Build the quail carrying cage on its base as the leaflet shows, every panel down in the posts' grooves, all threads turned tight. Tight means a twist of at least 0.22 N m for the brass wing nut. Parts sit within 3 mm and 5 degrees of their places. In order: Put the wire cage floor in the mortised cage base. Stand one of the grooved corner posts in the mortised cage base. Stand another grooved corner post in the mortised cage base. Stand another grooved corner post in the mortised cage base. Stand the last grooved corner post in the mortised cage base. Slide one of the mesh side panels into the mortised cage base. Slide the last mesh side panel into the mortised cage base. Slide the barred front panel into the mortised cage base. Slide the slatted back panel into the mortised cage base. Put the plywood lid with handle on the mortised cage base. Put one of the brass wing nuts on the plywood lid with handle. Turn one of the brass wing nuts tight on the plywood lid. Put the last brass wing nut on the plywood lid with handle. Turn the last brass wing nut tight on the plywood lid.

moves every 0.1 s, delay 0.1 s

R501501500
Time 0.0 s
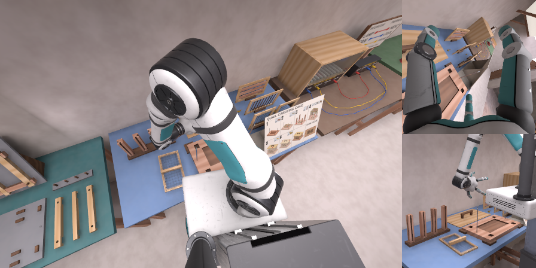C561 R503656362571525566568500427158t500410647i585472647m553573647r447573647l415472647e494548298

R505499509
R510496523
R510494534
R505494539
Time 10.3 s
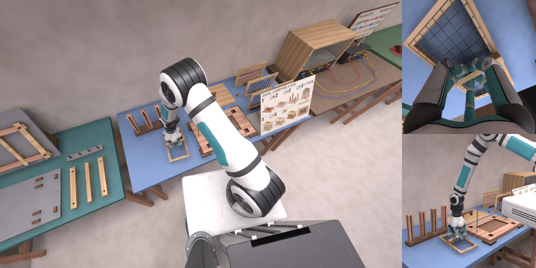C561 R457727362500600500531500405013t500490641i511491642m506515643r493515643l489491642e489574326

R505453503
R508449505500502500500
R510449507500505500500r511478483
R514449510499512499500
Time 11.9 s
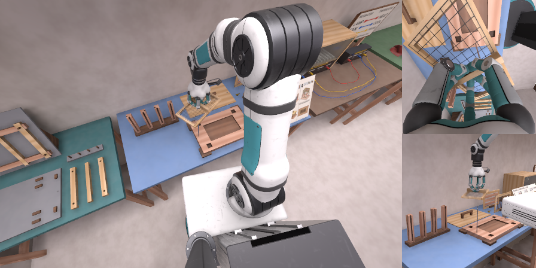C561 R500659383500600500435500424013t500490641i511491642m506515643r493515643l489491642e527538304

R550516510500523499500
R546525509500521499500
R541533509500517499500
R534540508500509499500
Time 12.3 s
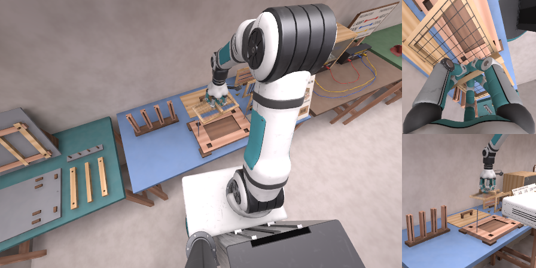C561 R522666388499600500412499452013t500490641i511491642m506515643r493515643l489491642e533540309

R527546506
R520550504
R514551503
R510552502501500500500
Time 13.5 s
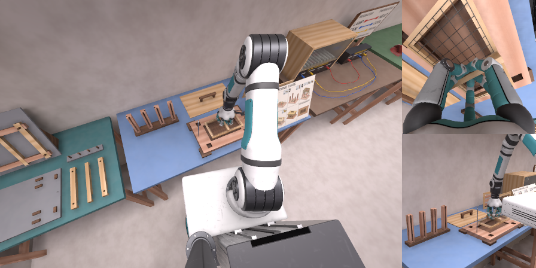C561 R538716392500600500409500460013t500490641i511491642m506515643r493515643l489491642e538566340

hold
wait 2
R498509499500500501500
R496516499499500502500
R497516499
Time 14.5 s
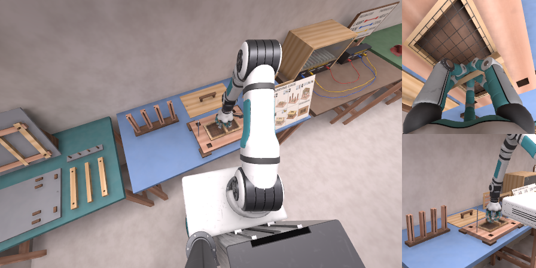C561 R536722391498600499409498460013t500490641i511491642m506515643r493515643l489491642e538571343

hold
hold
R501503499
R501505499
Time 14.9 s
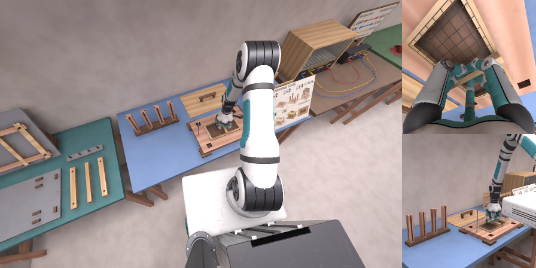C561 R536724391498600499409498460013t500490641i511491642m506515643r493515643l489491642e538572344

R500505500
R500504499m489478484
hold
hold
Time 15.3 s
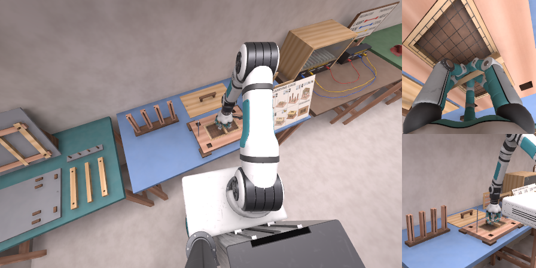C561 R536726391498600499409498460013t500490641i511491642m506515643r493515643l489491642e538573345

Rt500505497i490506493m494488493r506488493l510506493
Rt500500499i499500500m500499500r500499500l501500500
Rt500499500i501500500m500501500r500501500l499500500
hold
Rt500500499i500501499m500500499r500500499l500501499
R500501500i500500499m501500499r499500499l500500499
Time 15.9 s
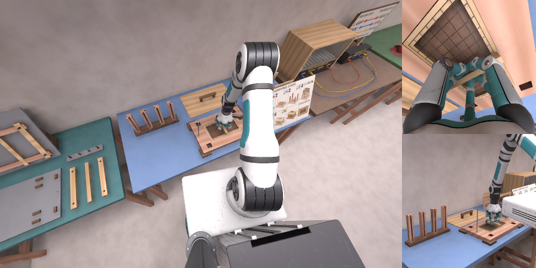C561 R536726391498600499409498460018t500487642i513490643m507517644r492517644l487490643e538573345

Rt500496500i504499500m504503500r497503500l496499500
Rt500488503i511499502m510508501r491508501l488499502
Rt500482504i516498503m514512502r486513502l484498503
Rt500484504i516500503m510509502r490509502l484500503
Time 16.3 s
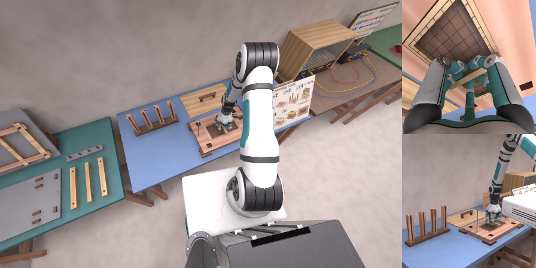C561 R536726392498600499409498460031t500480643i519489643m513522644r488522644l481489644e538573345

Rt500490503i511500502m505505502r494505502
Rt500495501
Rt500495502i503500501l497500501
hold
Rt500496502
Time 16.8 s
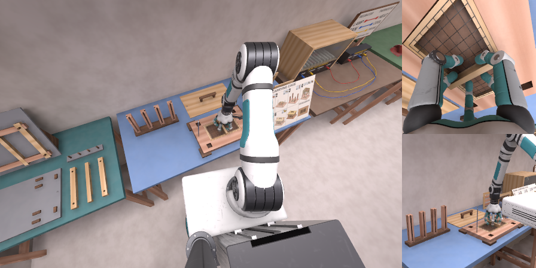C561 R536725392498600499409498460054t500467646i532489646m520529647r479529647l468489646e538573345

Rt500496501
Rt500496501
R501497499t500495501
R501489499
R498478501502504500500t500501500
R494468503505512501500
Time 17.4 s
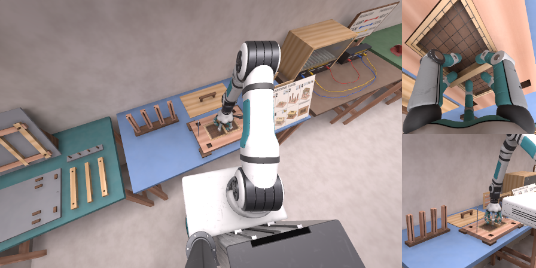C561 R536724391498600499409498460056t500463647i533489647m520529647r479529647l467489647e538571343

R486465508507517502500
R476467514509520503500
R466472518510522504500
R460477521510522505500
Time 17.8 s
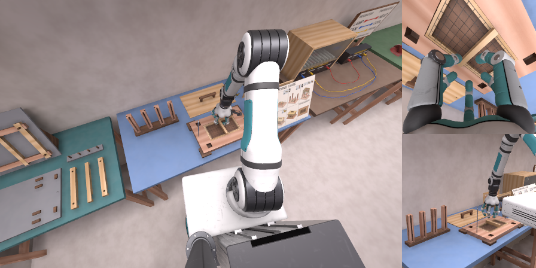C561 R530708396497599510402499482055t500464647i533489647m520529647r479529647l467489647e535560335

R458480522507522506500
R456481522503523507500
R455479520500523508500
R455477516499523508500
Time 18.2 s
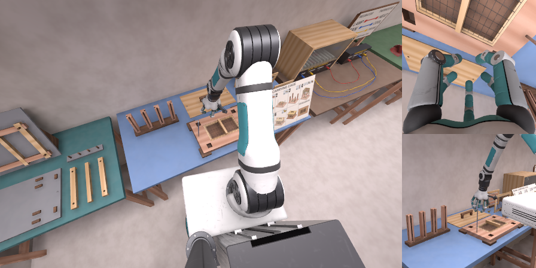C561 R514699405495597522401492512055t500464647i533489647m520529647r479529647l467489647e527557331

R455475512498523507500
R454475509498523507500
R453476506496523506500
R452478503494523505500
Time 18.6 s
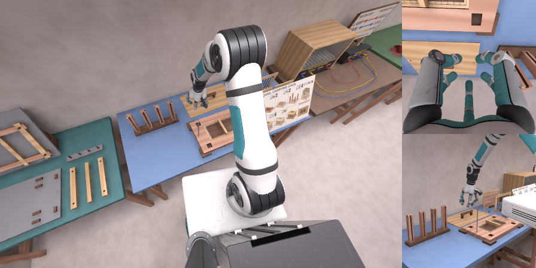C561 R491687412492597522416482550055t500464647i533489647m520529647r479529647l467489647e519556328

R451483501492522503500
R450489500489522501500
R451495498488521499500
R455499497490520498500
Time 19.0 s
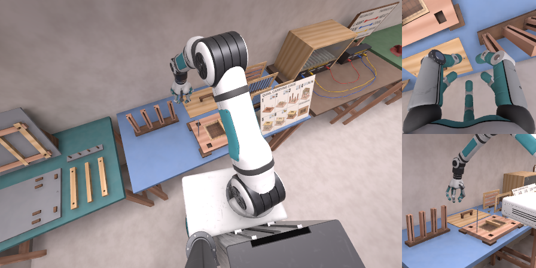C561 R468679413495599512439487578055t500464647i533489647m520529647r479529647l467489647e509561330

R463501497493516498500
R474502497495509499500
R486502498
R495502499500501500500
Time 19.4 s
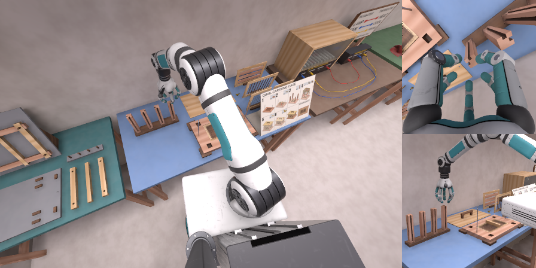C561 R453679412500600501458499591055t500464647i533489647m520529647r479529647l467489647e500572333

hold
hold
R501500499
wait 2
R502514500499500500500
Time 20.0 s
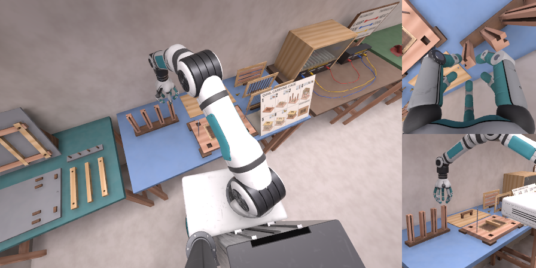C561 R450680412500600500460500592055t500464647i533489647m520529647r479529647l467489647e499573333

R502527501
R502531501499501501500
R501526500
R501520499
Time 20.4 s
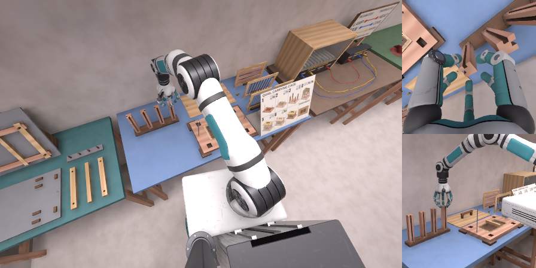C561 R450689412500600499460501592055t500464647i533489647m520529647r479529647l467489647e498579336

R501514499
R502507499
hold
R501500500
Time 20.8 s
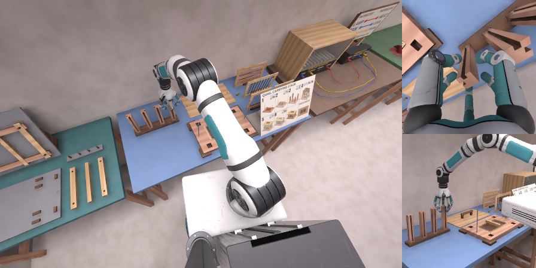C561 R450695412499600499461501592055t500464647i533489647m520529647r479529647l467489647e497582338

hold
R501500499t500503500i499501500m500498500r501499500l502501500
Rt500506500i495502500m497496500r503496500l505502500
Rt500509500i492503500m495493500r505493500l508503500
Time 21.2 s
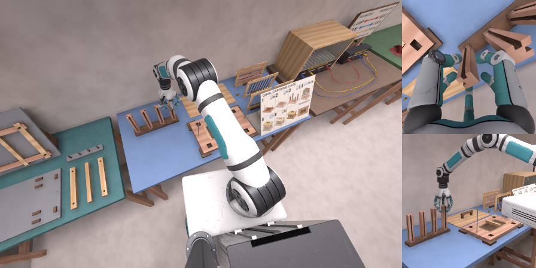C561 R450695412499600499461501592054t500465647i533489647m520528647r479529647l467489647e497582338

Rt500511500i490503500m494491500r506491500l510503500
Rt500511500i489504500m493490500r507490500l511504500
Rt500506500i490503500m494491500r506491500l507502500
Rt500504500i495502500m498498500r503495500l505502500
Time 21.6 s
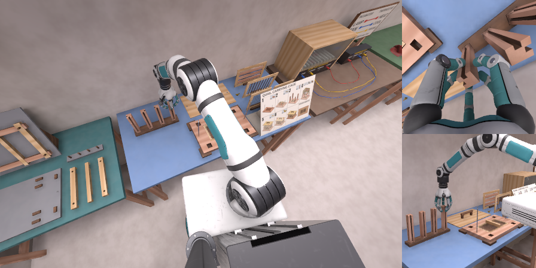C561 R450695412499600499461501592033t500477647i524492647m515520647r485521647l477492647e497582338

Rt500507496i494502496m496494496r504494496l507502496
Rt500515492i483505490m490485490r510486490l518506490
Rt500521488i475508483m485477483r515478483l526508483
Ri475507484
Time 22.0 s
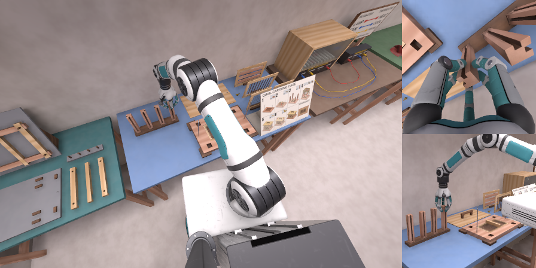C561 R450695412499600499461501592028t500478647i521494647m512518647r488518647l479493647e497582338

Rt500522487i473507482m488476483r511477484l528508481
Rm491476484r507478486l527504482
Ri473508481m492476484
Rt500523486r506477486l527503482
R501498500i472508481m492475484r505477486l528503482
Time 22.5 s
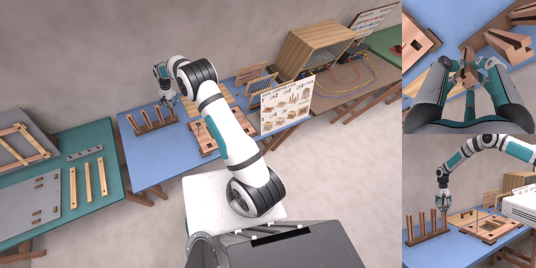C561 R450696412500600498461501592023t500479647i519494646m508517645r493517644l481496645e497582338

R501491500m493475485
R501484499501499500500m493475484r505477486
R502481496501497500500
R504480492500494500500t500524485i471509480m494474484r504476487l529503481
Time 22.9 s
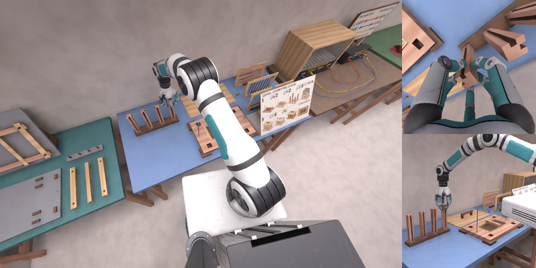C561 R450692412500600499460501592023t500478647i519494646m508517645r493516644l481496645e497580337

R510477482500486500500
R516475471500478500500
R520474463500474500500t500525485i471510479m496474485r502477487l530504480
R523476460500473500500
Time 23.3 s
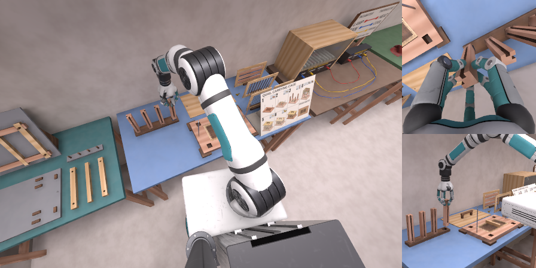C561 R454682405500600499442501581022t500478647i519494646m508516645r493515644l481495646e501568330

R525479458500473500500
R526483457500472500500t500526484m497474485r501477488
R529487458500472499500
R532491459499473499500i470509478m498474486r500477488
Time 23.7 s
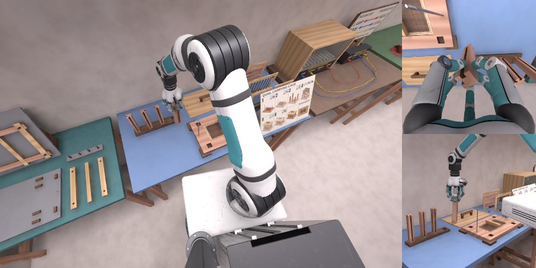C561 R464672387499600500413499550022t500478647i519495646m508516645r492515644l481495645e509550317

R535497462499473500500
R537502465500472500500m499474486r499477489l530503480
R541507469500472499500
R543511473499472499500m500474486r498477489
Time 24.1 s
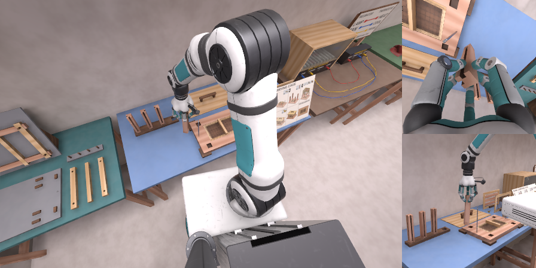C561 R479670370500600501400499509022t500478647i519495645m508516645r492515644l481495646e518540304

R545514478499472500500
R546516482500474500500
R544516486500482499500m501474487r497477490
R539514489500491499500
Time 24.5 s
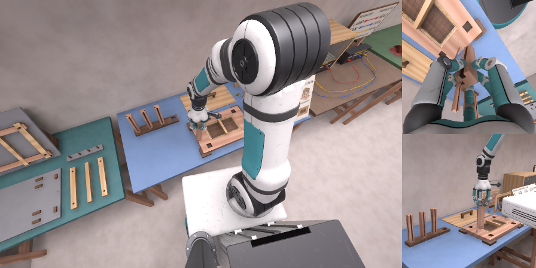C561 R499676360499600500405499467022t500478647i519495645m508516645r492515644l481495646e526536299

R529511493t500527483i469509477m502474487r496477490l531503479
R518507496500499500500
R509504498
R504502499
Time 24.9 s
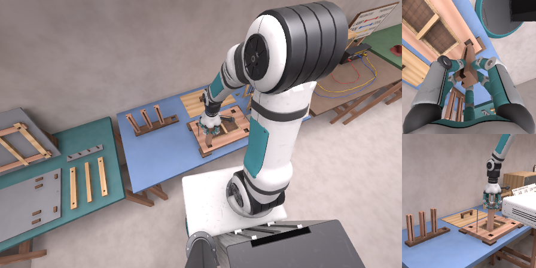C561 R512681356499600500409499459023t500478647i519495645m508516645r491515645l481494646e529536299

R501501499500500499500
Ri469508477m502475488r497478490l531502479
hold
R501501500
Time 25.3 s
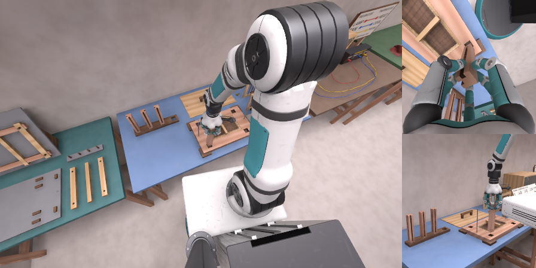C561 R513681356500600500409500459023t500478647i519495645m508516645r491515645l481494646e530536300

hold
hold
R503508500500498500500
R504516501500496500500i469507477m502476488r497479490
R503516501500497500500
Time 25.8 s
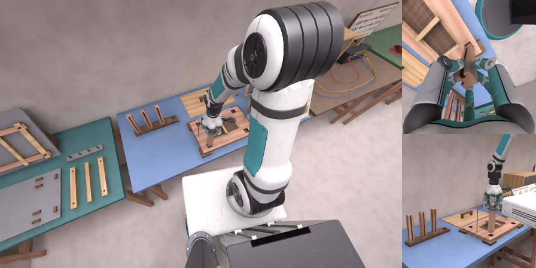C561 R513683356500600500409500458023t500478647i519495645m508516645r491515645l481494646e529537301

R501512500
R501509500
R501508500t500528482i468507477m503476489r496480491l531501479
R500505500
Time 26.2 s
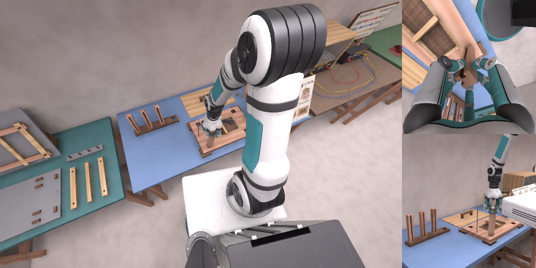C561 R514689357500600500410500456023t500478647i519494645m509516645r491515644l481494646e528539306

hold
hold
hold
R499504497502500498500i468506477r496480492l532500479
R497508496503500497500
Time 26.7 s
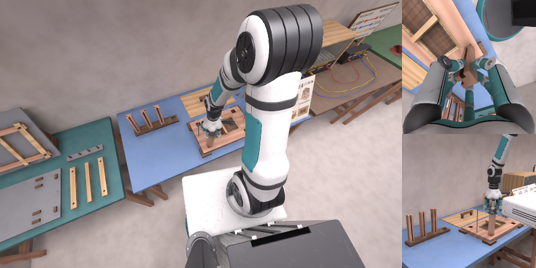C561 R514689357500600500410500456023t500478647i519494645m509516645r491515644l481494646e528539307

R498508497
R500507498
R500506499m503477489r497481492
R500506499
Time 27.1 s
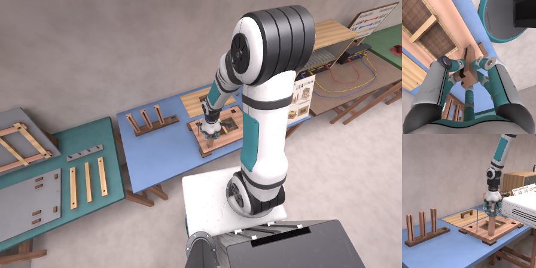C561 R513692356503600502410504456023t500478647i519494645m508516645r490515645l481494646e526540308

hold
Rt500528481i468505477m503478490l532499478
hold
R501501500
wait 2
Rt500516492i483503491m500489496r501492497l517502491
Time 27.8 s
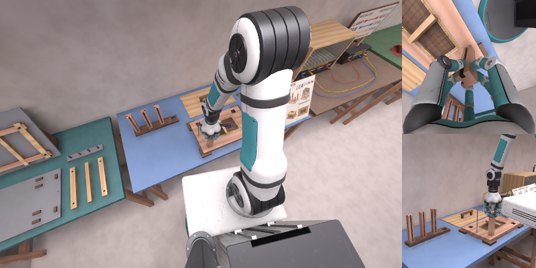C561 R513694356503600502410504456023t500478647i519494645m509516645r490515645l481494646e526541310

Rt500500501i499500500m500499500r500499500l501500500
Rt500499500i501500500m501500500r499500500l499500500
Rm501500500r498500500l500499500
Rt500500498i500500499m501500499l500499499
Rt500500499i500500499m502501500r498501500
Rt500496499i504498500m504504500r496504500l496498499
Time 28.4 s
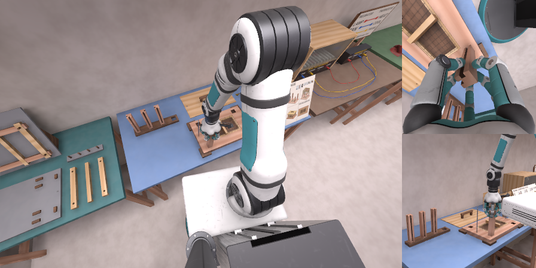C561 R513694356503600502410504456027t500475648i521494646m509517645r490516645l479494647e525541310

Rt500493499i509496500m509509501r492509501l491496500
Rt500492499i510496501m509508501l489496500
Rt500496500i506498501l493498501
Rm503502501l498499501
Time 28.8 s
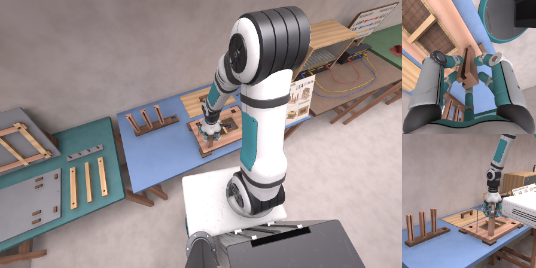C561 R513694356503600502410504456043t500468646i528491646m516524646r484523646l472491646e525541310

Rt500501501
Rt500501500l501500500
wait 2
R500491499
R500482499
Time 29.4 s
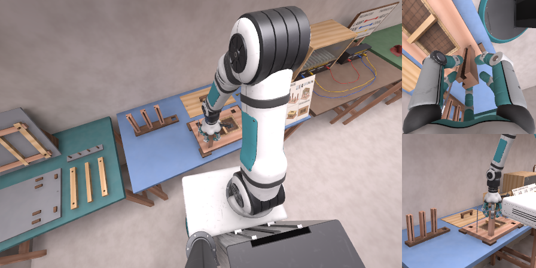C561 R513693355503600502410504456048t500468646i530490647m519526646r482526646l470490647e525541310

R501478500
R500478501501500500500
R492478508504500501500
R484477515507500503500
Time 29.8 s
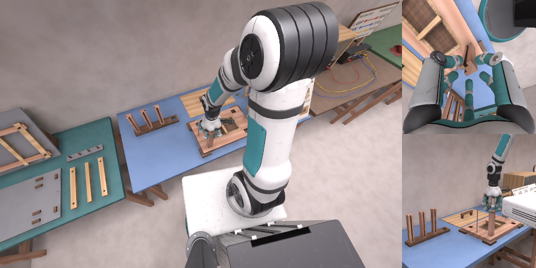C561 R512683356503600504410504456048t500468646i530490647m519526646r482526646l470490646e528537301

R477477523511500505500
R471476528514501507500
R468478531515501508500
R467480533515500509500
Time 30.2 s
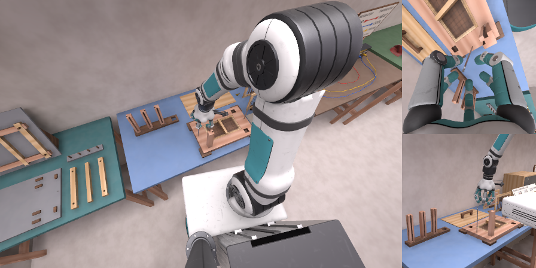C561 R500672368495597522410505457048t500468646i530490647m519526646r482526646l470490646e529534294

R466482536511500507500
R466486537506500505500
R464491537502500504500
R462495536500500503500
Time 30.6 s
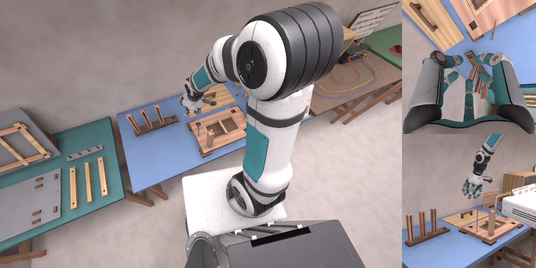C561 R487665382487593535409503458048t500468646i530490647m519526646r482526646l470490646e526535296

R460500534499500503500
R458505531498500503500
R456510525496500501500
R454514518493500499500
